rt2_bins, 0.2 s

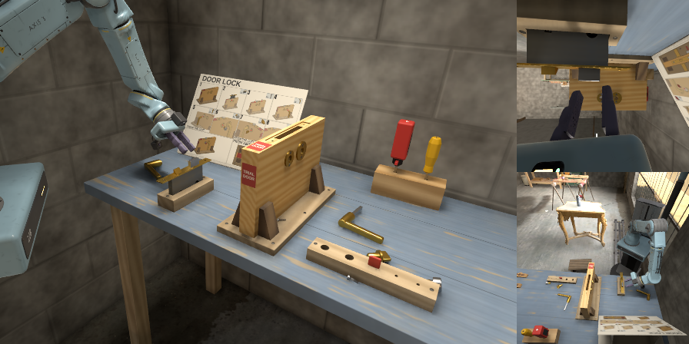R 537 230 128, 49 -62 -61, 67 72 -19, 30. Base. Camera 353 -684 486, 36 83 -42, 92 -38 5

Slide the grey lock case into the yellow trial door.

0 129 126 131 134 152 142 167 128 128 128
